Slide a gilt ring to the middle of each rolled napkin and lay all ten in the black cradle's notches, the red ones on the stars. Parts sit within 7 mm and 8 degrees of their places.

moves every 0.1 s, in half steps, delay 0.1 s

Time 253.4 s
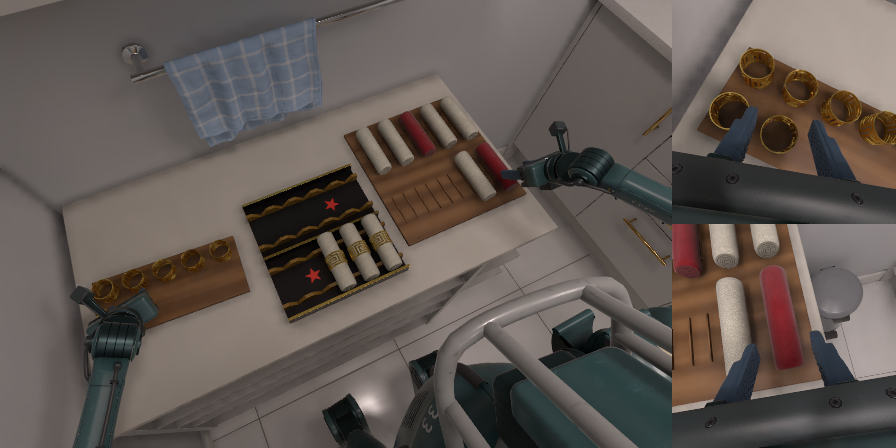C563 R610705390476582552591500541055e671646305 L392707307463577552581500558055e424654205

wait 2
R499508497 L500508500
R499518496 L502518501
R500530494 L503532499
R500538494500498500500 L501540498
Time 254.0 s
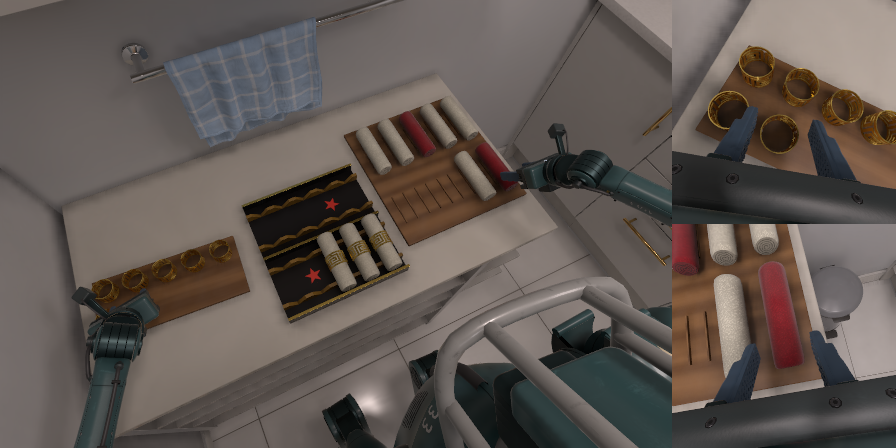C563 R610707390476582553591500541055e671647305 L392708307463577552582500558055e424654205

R500542494 L500542500
R502540494 L500538500
R502530494 L500528500
R501518496 L500516500
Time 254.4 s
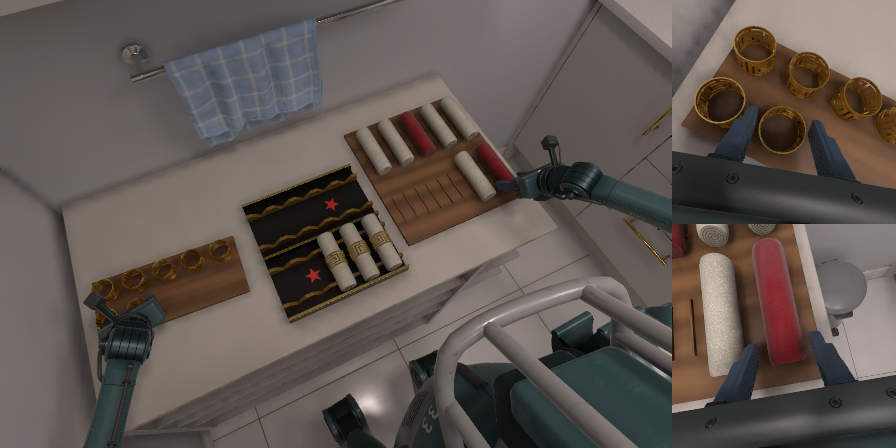C563 R610715389476582552591500542055e670647306 L393717307463577552581500558055e424657206

L500508500
hold
hold
R500500500498500499473 L500500500500500500479
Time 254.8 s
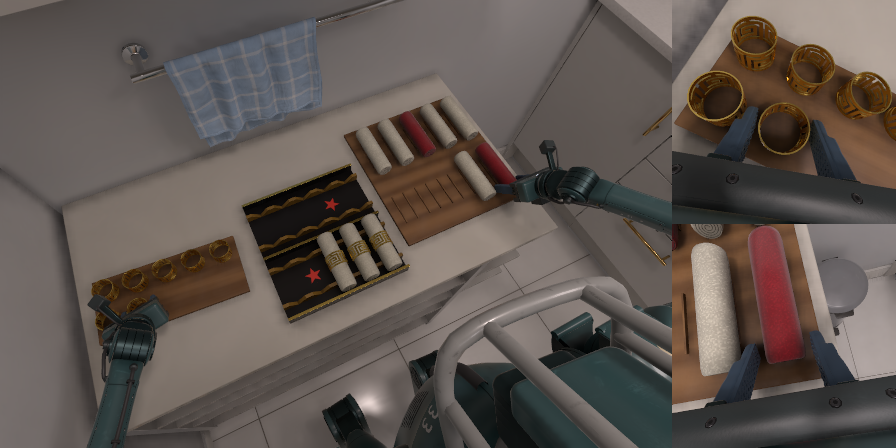C563 R610718388476582552591500542055e670647306 L393719307463577552581500558055e424657207

hold
R500500500
hold
hold
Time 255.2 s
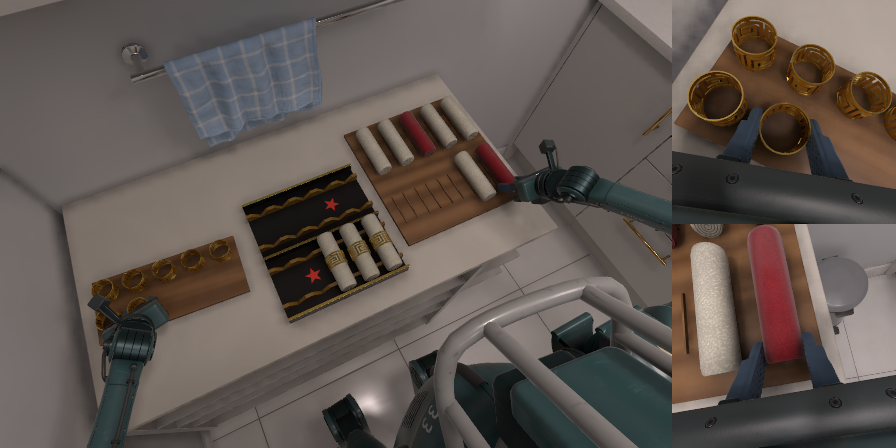C563 R610718388476582552591500542038e670647307 L393719307463577552581500558045e424657207

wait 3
R500496500 L500492500
R500488500 L502480501
R498470499 L506458502499500496500
R494456498502498501500 L513440505498500489500
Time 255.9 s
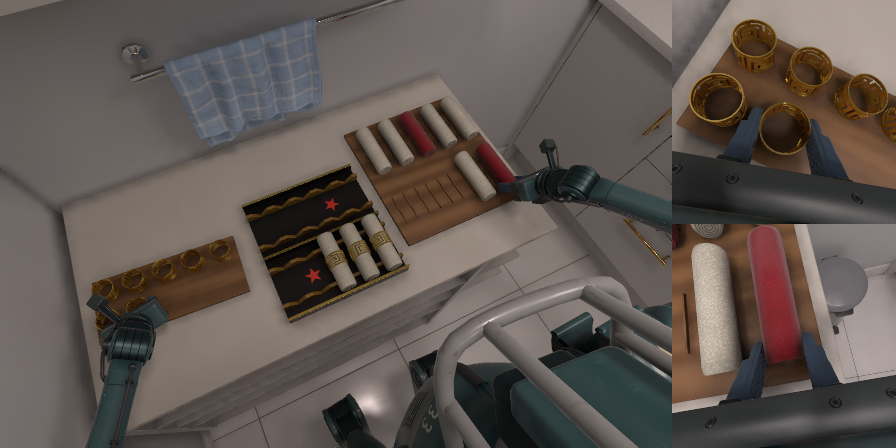C563 R610717388476582552591500542038e670647306 L393717307463577552581500558045e424657206

R487444495502496501500 L525432513497500480500
R479440493500492500500 L539436520495500473500
R469440487500490500500 L554454532492500468500
R456448480500486500500 L565476538491500465500
